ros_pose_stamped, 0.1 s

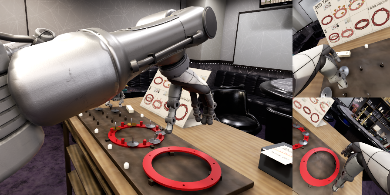R 602 -384 191, 0 0 -100, 98 17 0, 104, tips 9 -10 133, 25 112 135, 7 113 135, -11 113 131. L 640 260 58, 5 -13 -99, -93 -36 0, 27, tips 15 -21 122, 17 -81 123, 7 -47 80, -11 -43 71. Camera 283 -794 376, 44 87 -24, 89 -45 3
right_pose: {position: {x: 0.6018, y: -0.3843, z: 0.1912}, orientation: {x: 0.643, y: 0.766, z: 0.002, w: 0.002}}
right_gripper: {position: 0.1037}
right_thumb: {thumb_x: 0.0088, thumb_y: -0.0100, thumb_z: 0.1331}
right_index: {index_x: 0.0249, index_y: 0.1122, index_z: 0.1349}
right_middle: {middle_x: 0.0065, middle_y: 0.1127, middle_z: 0.1353}
right_ring: {ring_x: -0.0114, ring_y: 0.1131, ring_z: 0.1313}
left_pose: {position: {x: 0.6399, y: 0.2595, z: 0.0581}, orientation: {x: 0.824, y: -0.562, z: 0.060, w: 0.039}}
left_gripper: {position: 0.0269}
left_thumb: {thumb_x: 0.0148, thumb_y: -0.0209, thumb_z: 0.1220}
left_index: {index_x: 0.0166, index_y: -0.0807, index_z: 0.1234}
left_middle: {middle_x: 0.0068, middle_y: -0.0472, middle_z: 0.0802}
left_ring: {ring_x: -0.0108, ring_y: -0.0435, ring_z: 0.0713}

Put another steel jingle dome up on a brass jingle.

right_pose: {position: {x: 0.6020, y: -0.3843, z: 0.1913}, orientation: {x: 0.643, y: 0.766, z: 0.002, w: 0.001}}
left_pose: {position: {x: 0.6392, y: 0.2644, z: 0.0364}, orientation: {x: 0.828, y: -0.557, z: 0.058, w: 0.038}}
left_gripper: {position: 0.0266}
left_thumb: {thumb_x: 0.0146, thumb_y: -0.0208, thumb_z: 0.1220}
left_index: {index_x: 0.0163, index_y: -0.0807, index_z: 0.1233}
left_middle: {middle_x: 0.0068, middle_y: -0.0470, middle_z: 0.0796}
left_ring: {ring_x: -0.0108, ring_y: -0.0435, ring_z: 0.0714}
